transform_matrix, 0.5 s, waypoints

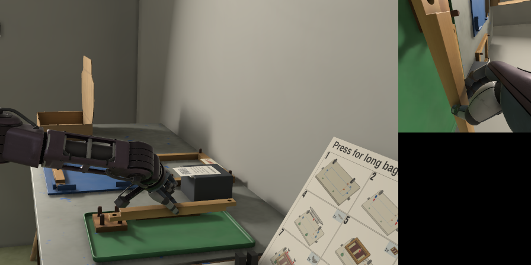R 551 -480 64, 64 -16 -75, 25 97 0, 18, tips 14 24 104, 19 55 105, 4 54 105, -8 33 51, -17 33 46. Base. Camera -7 -1376 474, 56 80 -22, 83 -56 5
matrix: -0.728 0.251 0.638 0.551 0.189 0.968 -0.164 -0.480 -0.658 0.001 -0.753 0.064; gripper: 0.018; thumb: 0.014 0.024 0.104; index: 0.019 0.055 0.105; middle: 0.004 0.054 0.105; ring: -0.008 0.033 0.051; little: -0.017 0.033 0.046
base: 0.000 0.000 0.000

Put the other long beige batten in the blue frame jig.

matrix: -0.751 -0.075 0.656 0.528 -0.057 0.997 0.048 -0.422 -0.658 -0.002 -0.753 0.110; gripper: 0.003; thumb: 0.015 0.053 0.091; index: 0.018 0.038 0.099; middle: 0.004 0.038 0.098; ring: -0.008 0.034 0.048; little: -0.018 0.034 0.044
